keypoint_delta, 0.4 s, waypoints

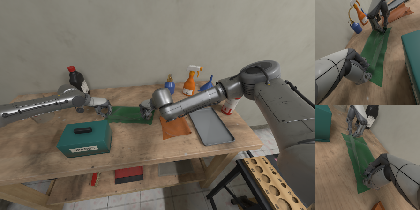R -62 551 496, 0 100 0, -67 0 74, 1, tips 17 43 133, 25 61 135, 7 60 134, -11 45 63. L -302 552 514, 0 100 0, -77 0 -64, 0, tips 18 -45 133, 26 -60 135, 7 -58 134, -11 -46 62. Base. Head -8 42. Camera 737, 0 67 74, 100 0 0

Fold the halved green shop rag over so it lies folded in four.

R500500500516500483486500517t498487501i500509501m500511501r500498508 L500500500481499484519499516t497515501i500489500m500486501r500502509 B500500500
